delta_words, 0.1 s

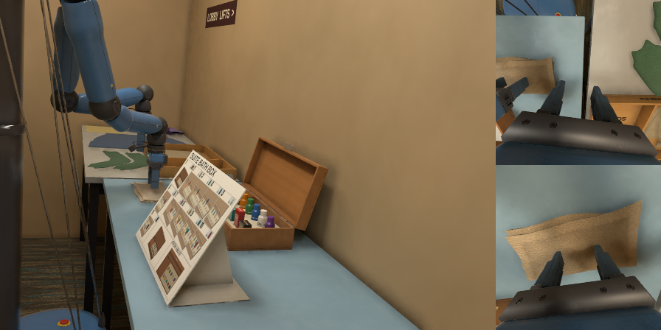R -312 482 1792, 0 100 0, -35 0 94, 59. L -406 382 1965, 0 100 0, -17 0 99, 50. Base. Camera 1344, 2 20 98, 99 -11 0

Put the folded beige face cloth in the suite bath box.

R right 1 down 14 tipaway 0 L right 0 B500500500
